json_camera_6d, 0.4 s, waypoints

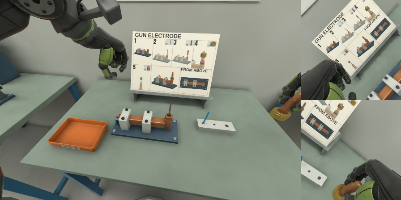R 407 11 324, 0 75 66, 14 -65 74, 11, tips 15 33 124, 24 60 125, 6 58 125, -10 43 56, -22 41 51. L -100 -78 350, 0 73 68, -39 63 -67, 9, tips 17 -30 106, 18 -64 108, 7 -44 74, -10 -40 66, -21 -39 60. Base. Head 9 41. Camera 1310, 0 -75 -66
{"right": {"position": [0.407, 0.011, 0.324], "rotation": [-0.990, -0.097, 0.104, 0.142, -0.653, 0.744], "gripper": 0.011, "thumb": [0.015, 0.033, 0.124], "index": [0.024, 0.060, 0.125], "middle": [0.006, 0.058, 0.125], "ring": [-0.010, 0.043, 0.056], "little": [-0.022, 0.041, 0.051]}, "left": {"position": [-0.100, -0.078, 0.350], "rotation": [0.921, 0.264, -0.286, -0.389, 0.627, -0.675], "gripper": 0.009, "thumb": [0.017, -0.030, 0.106], "index": [0.018, -0.064, 0.108], "middle": [0.007, -0.044, 0.074], "ring": [-0.010, -0.040, 0.066], "little": [-0.021, -0.039, 0.060]}, "base": [0.000, 0.000, 0.000], "head": [0.151, 0.721]}

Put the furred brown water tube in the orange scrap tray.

{"right": {"position": [0.466, 0.020, 0.316], "rotation": [-0.990, -0.095, 0.107, 0.143, -0.653, 0.744], "gripper": 0.000, "thumb": [0.016, 0.046, 0.120], "index": [0.022, 0.053, 0.123], "middle": [0.006, 0.054, 0.123], "ring": [-0.011, 0.042, 0.056], "little": [-0.021, 0.041, 0.051]}, "left": {"position": [-0.015, -0.038, 0.377], "rotation": [0.921, 0.262, -0.287, -0.389, 0.642, -0.661], "gripper": 0.009, "thumb": [0.017, -0.029, 0.106], "index": [0.018, -0.064, 0.108], "middle": [0.006, -0.044, 0.074], "ring": [-0.010, -0.040, 0.066], "little": [-0.020, -0.039, 0.060]}, "base": [0.000, 0.000, 0.000], "head": [0.148, 0.719]}
